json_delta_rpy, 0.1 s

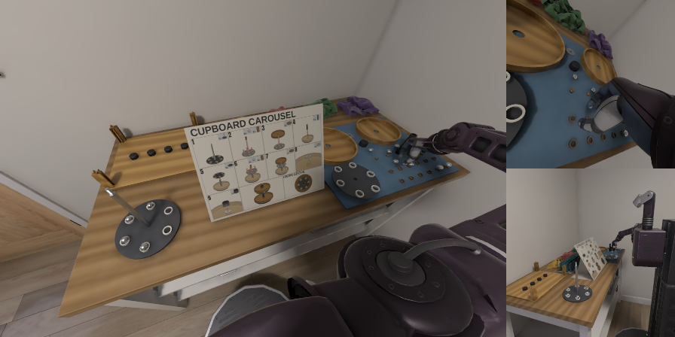R 263 -715 89, 0 -1 -100, 75 -66 0, 15, tips 13 20 104, 13 58 105, 5 37 62, -8 34 55, -19 34 49. Base. Head -26 49. Camera 120 -39 527, 59 -29 -75, -45 -90 0

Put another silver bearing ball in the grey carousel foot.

{"arm": {"position": {"x": 0.0, "y": 0.7, "z": -0.3}}, "base": {"forward": -2.6, "left": -2.7, "turn_left": 0.1}}
